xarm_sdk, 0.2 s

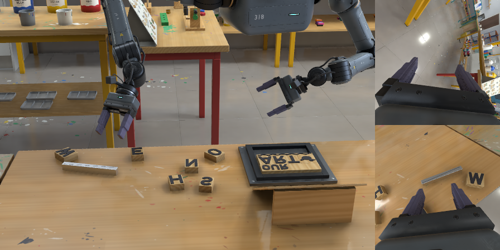R 326 -648 92, 59 -50 -64, -65 -76 0, 67. L 114 -42 41, -32 -81 -49, -70 -15 70, 94. Base. Camera 1776 -815 760, -88 25 -41, 28 96 -1
right.set_servo_cartesian([325.9, -647.8, 92.4, -179.9, -50.2, -40.3])
right.set_gripper_position(605)
left.set_servo_cartesian([114.3, -41.6, 41.4, 125.1, -31.5, -41.7])
left.set_gripper_position(850)
base.move(0.0, 0.0, 0.0)

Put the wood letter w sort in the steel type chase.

right.set_servo_cartesian([308.1, -705.7, 93.3, -180.3, -50.9, -49.6])
left.set_servo_cartesian([114.5, -41.6, 41.3, 125.1, -31.5, -41.7])
base.move(0.0, 0.1, 0.0)
